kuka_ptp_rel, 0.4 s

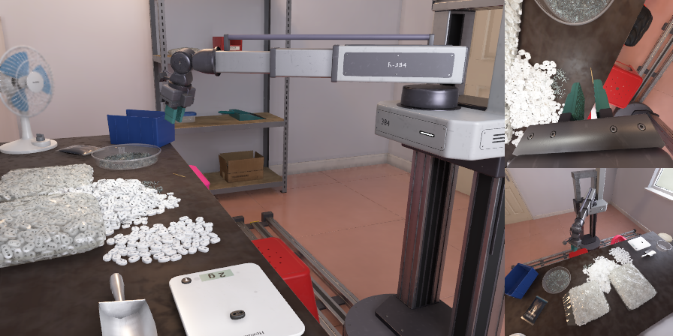R joints 33 147 141 -8 -73 27, 662 -420 909, 17 -27 -95, -85 -53 0, 19. Torso joints 613. Base. Camera 900 918 1150, -34 -90 -29, -94 35 0

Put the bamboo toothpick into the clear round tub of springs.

SET_torso({t1 -40.2})
